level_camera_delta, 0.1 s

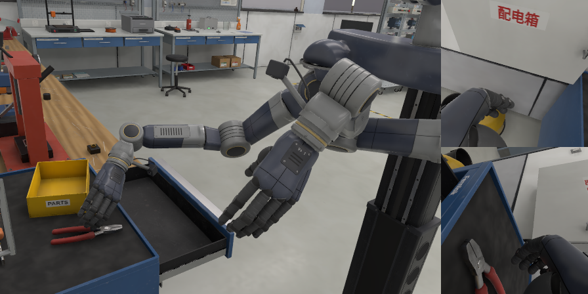R -284 567 774, -59 75 -29, 37 -7 -93, 66, tips 15 6 125, 21 87 125, 4 87 125, -12 88 122, -27 89 109. L 57 311 510, -46 79 41, 33 -27 90, 96, tips 15 12 123, 21 -106 124, 4 -106 125, -13 -107 122, -28 -104 102. Camera 729, 3 41 91, 100 -8 0

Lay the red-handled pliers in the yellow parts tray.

R499503499500500500501t500500500i500501500m500500500r500500500l500501500 L500500500500500500500
